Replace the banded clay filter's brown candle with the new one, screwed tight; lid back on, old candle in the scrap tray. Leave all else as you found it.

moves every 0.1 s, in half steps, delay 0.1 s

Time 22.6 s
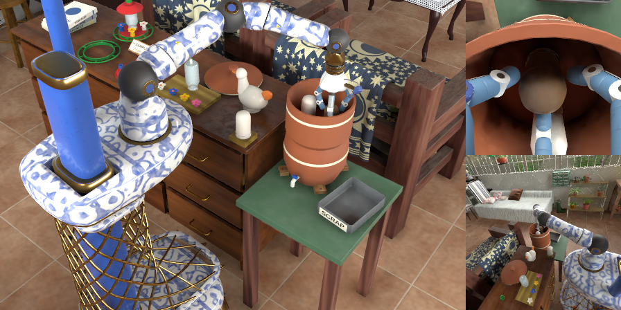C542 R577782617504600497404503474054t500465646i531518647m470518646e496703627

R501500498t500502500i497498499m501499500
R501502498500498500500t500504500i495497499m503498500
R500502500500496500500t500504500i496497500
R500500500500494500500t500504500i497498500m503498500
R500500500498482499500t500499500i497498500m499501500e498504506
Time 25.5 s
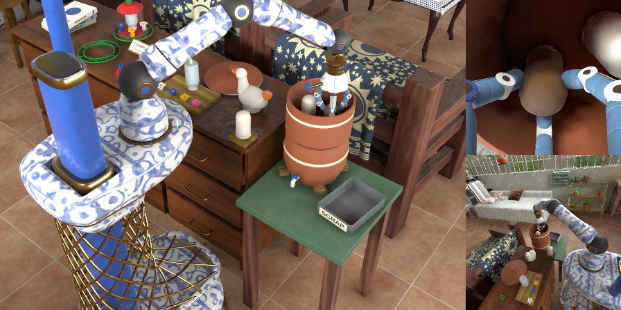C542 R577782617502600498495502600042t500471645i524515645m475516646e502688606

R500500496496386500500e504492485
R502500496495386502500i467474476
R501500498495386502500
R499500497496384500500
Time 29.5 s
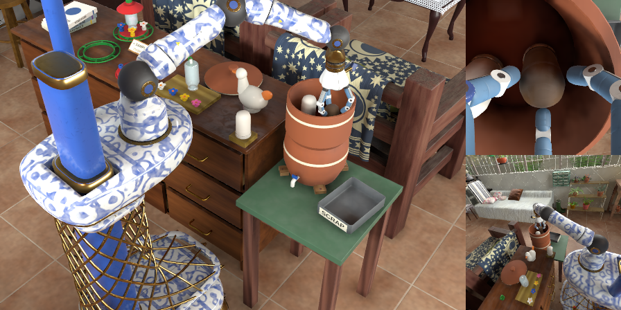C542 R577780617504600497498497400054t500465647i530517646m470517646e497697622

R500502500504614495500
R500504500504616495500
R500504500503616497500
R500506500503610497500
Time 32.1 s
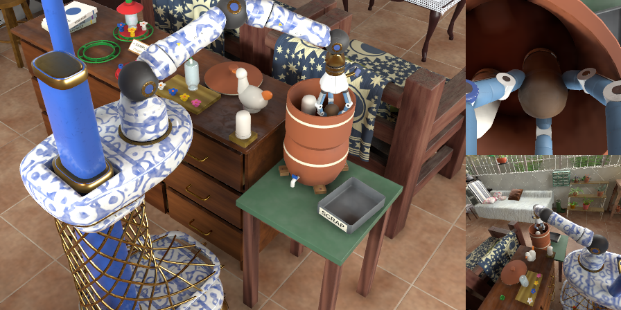C542 R578783617504600498521497402042t500471645i524516646m474516646e498697622

R497498497494386504500e503488488
R497496497494386504500
R498496495492386503500
R500498496492386503500
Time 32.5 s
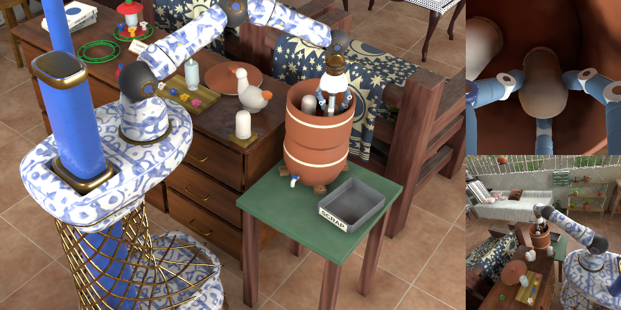C542 R577783618504600499585496448042t500472645i524516646m474516646e498694618

R500498496492384503500
R500496496492384503500
R500498496493384501500t500530485m538477473
R500498496493386501500e501488487
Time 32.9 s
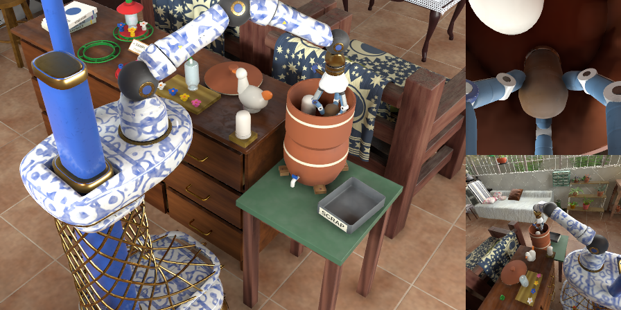C542 R577783618503600498596497528042t500472645i523516645m473516646e500691614

R502496494493386501500
R502496496493386501500i466476476
R502496496493386501500
R502498496493384501500
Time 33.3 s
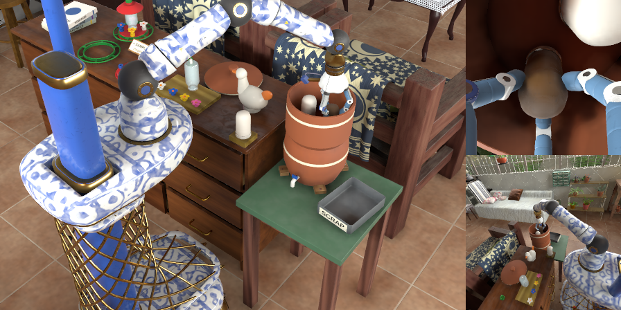C542 R577783617503600498545500589042t500472645i523516645m473516646e501689609

R502498496493384501500
R503496497496386500500
R503498497496386500500e503492484
R503498499496386500500
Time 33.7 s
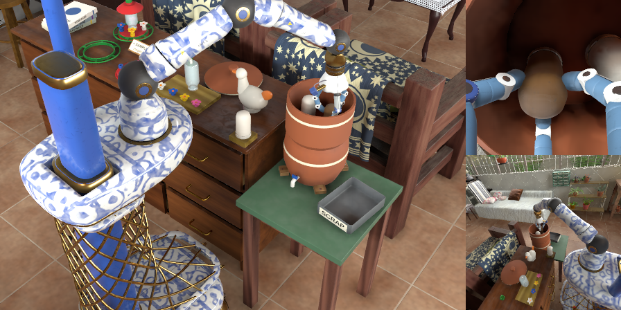C542 R577783617503600498465503593042t500471645i523516645m473515646e502688604

R503498499493386501500
R503496499496384500500
R500496500496384500500
R500496500496390500500
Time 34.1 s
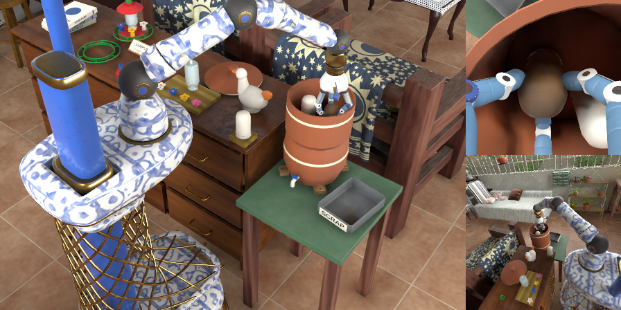C542 R577782617503600498407504537042t500471646i523516645m473515646e504687599

R500492500496416500500
R500490500497444501500
R500490500500472500500
hold
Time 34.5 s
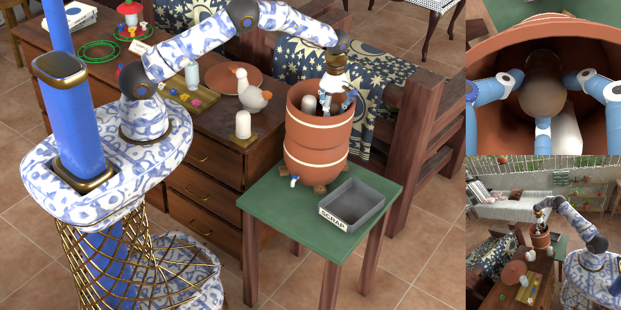C542 R578782617503600497400503494042t500471646i523515645m474515646e505687597

hold
R500496500t500525490i473481484m531483483
R500500500499502497500t500509497i490493496m511494496
R500500500499504497500t500499500i500500501m499500500
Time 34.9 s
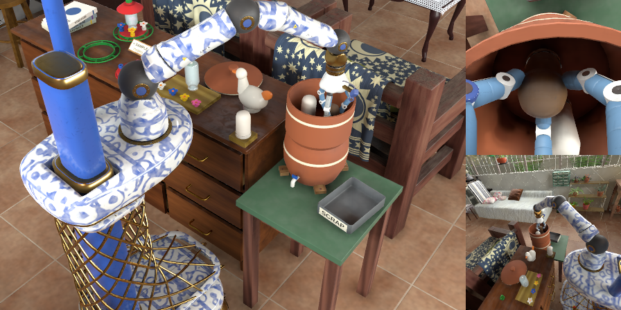C542 R578782617503600497400503493043t500470646i523515645m474515646e505687596

R500500500500506500500t500499500i500501500m499500500
R500492500500518500500t500498500i501501500m499500500
R500486500501538498500t500498500m499500500
R500486500503570497500i501501499m499500499
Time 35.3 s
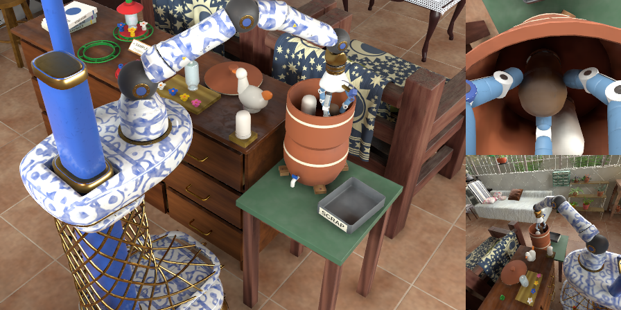C542 R578781617504600497400504507049t500467646i526517646m471517646e504686598

R498492499503596497500m499500500
R500494500503610497500e490500528
R500494500503614497500i501500500
R500496500506616496500t500499500i503500501
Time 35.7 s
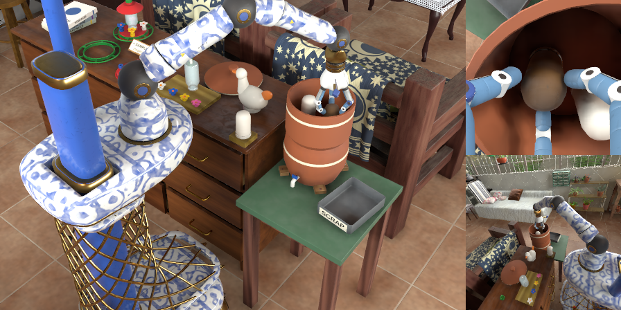C542 R578779617504600497424505565051t500467646i526517645m470517646e503685601

R500500500506614496500i504500501
R500500500503614497500t500498500m499501500
R500500500503614497500
R498500499503616497500e492510529
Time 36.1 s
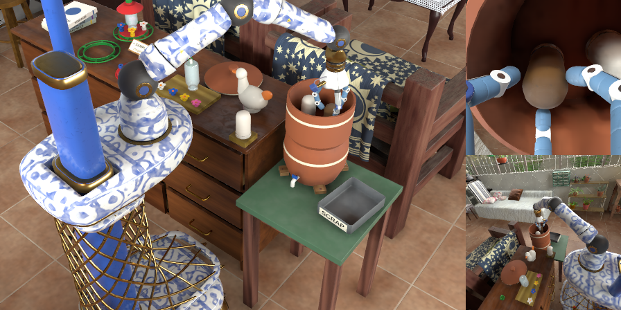C542 R578779617504600497507503600054t500465646i530517646m469518646e501686607

R498500499506616496500
R499500502506614496500
R500500500503614497500
R501500498503614497500
